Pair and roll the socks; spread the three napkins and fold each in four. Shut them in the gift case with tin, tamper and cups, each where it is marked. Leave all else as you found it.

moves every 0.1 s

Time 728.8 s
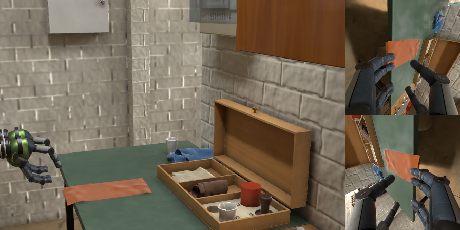C513 R409621576570564531440577477032t500475645i512524647m488524647e355560477 L401620598573564524560423523032t500525645i512476647m488476646e288555622

R506517501500500499500 L506517501500500499500
R507522501501500498500 L508522502501500498500
R507525501 L507525502
R506526501501500498500 L507526502501500498500
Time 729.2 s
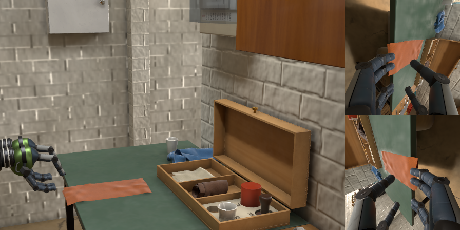C513 R412628576571563531441578478032t500475645i512524647m488524647e355561481 L403628598574563525559422522032t500525645i512476647m488476646e291557619

R506526501 L506527501
R506527502500500498500 L506527501
R506527502 L505527502500500499500
R505527502 L506527502
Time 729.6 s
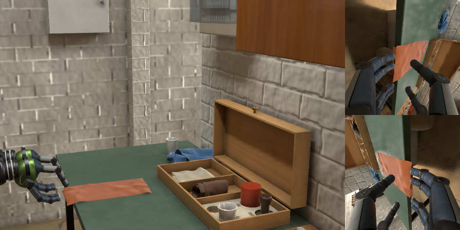C513 R414637577573561531443579478032t500475645i512524647m488524647e356562489 L405637599575561525557421522032t500525645i512476647m488476646e297559614

R506526502 L507526502
R508524503 L508524503
R510519504 L509518503
R510513503 L510513504
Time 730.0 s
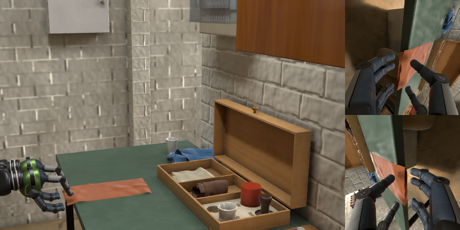C513 R417645578573561532443579478032t500475645i512524647m488524647e356562497 L408645600575561525557421522032t500525645i512476647m488476646e304561609

R511507504 L511507505
R512503504 L512503505
R511500504 L511500504
R509499503 L510499503
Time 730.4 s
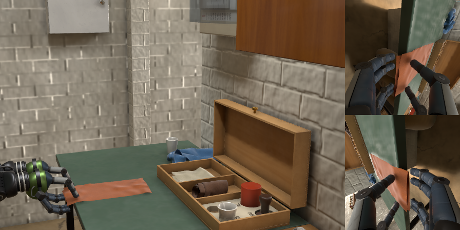C513 R421646580572561532443579478032t500475645i512524647m488524647e357562501 L412646602575561525557421522032t500525645i512476647m488476646e307562606

R506496502 L506497502
R504494501 L503494501
R501491501 L501491500
R500490500 L500490500
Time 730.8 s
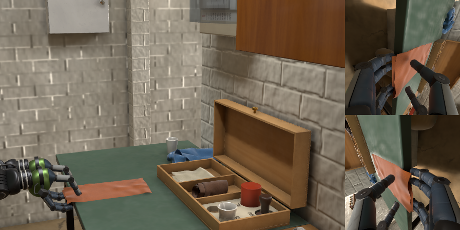C513 R422644580572561531443579477032t500475645i512524647m488524647e357562501 L414644602575561525557421522032t500525645i512476647m488476646e307562606

R499489500 L500489500
R499489499 L500489499
R500490499 L500490499
R501490500 L500490500
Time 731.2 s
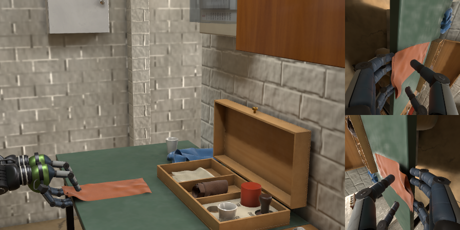C513 R422641580572562531443579477032t500475645i512524647m488524647e356562497 L414641602575561525557421522032t500525645i512476647m488476646e304561607

R502491501 L501491501
R502492501 L502492501
R503494501 L503494501
R503495501 L504495501
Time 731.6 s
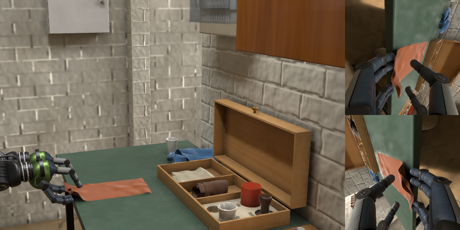C513 R423639581572561531443579477032t500475645i512524647m488524647e356562496 L415639603575561525557421522032t500525645i512476647m488476646e303561608

R504497501 L504496501
R503498501 L503497501
R502499500
L501499500
